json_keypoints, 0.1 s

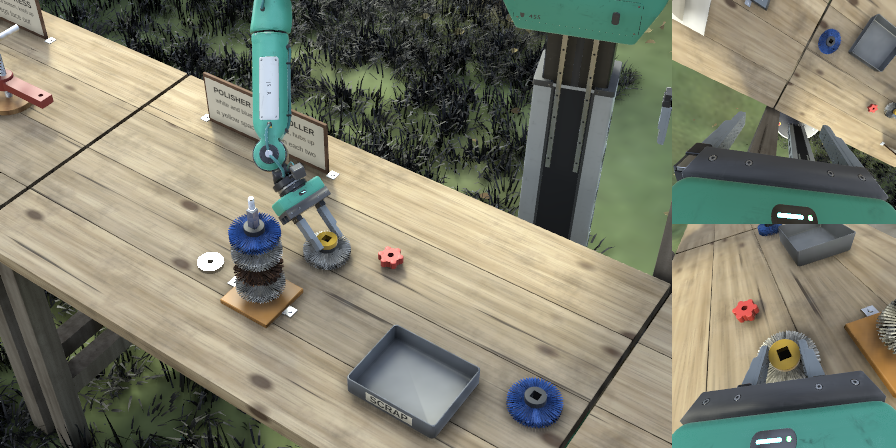R 425 -410 43, 37 70 -61, 88 -47 0, 42. L 475 249 486, 0 0 -100, 0 -100 0, 110. Camera 1862 149 1518, -69 -26 -68, -32 95 -3
{"right": {"points": [380.1, -493.3, 116.6, 397.3, -394.8, 43.3, 452.2, -424.3, 43.1]}, "left": {"points": [475.2, 249.3, 605.9, 474.9, 184.4, 485.9, 474.9, 314.4, 486.0]}}

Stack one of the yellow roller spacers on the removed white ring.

{"right": {"points": [380.2, -493.3, 116.6, 386.8, -389.1, 43.4, 462.8, -429.9, 43.0]}, "left": {"points": [474.8, 249.4, 606.1, 474.7, 184.4, 486.1, 474.7, 314.4, 486.1]}}
